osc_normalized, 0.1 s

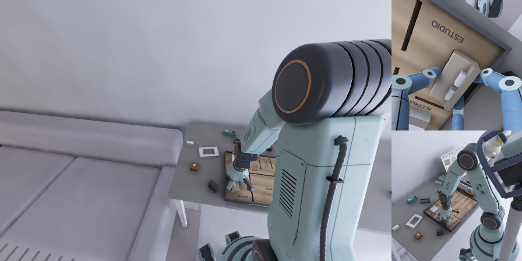R 264 -105 40, -2 0 -100, 50 87 -1, 44, tips 0 -33 147, 23 17 145, -23 16 145. Base. Camera 51 180 692, 67 -26 -69, -36 -93 0

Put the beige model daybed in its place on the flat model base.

[0.002, -0.009, -0.005, 0.000, 0.000, 0.000, 0.59, 0.000, 0.000, 0.000, 0.000, 0.000, 0.000, 0.000, 0.000, 0.000, 0.000, 0.000, 0.000]
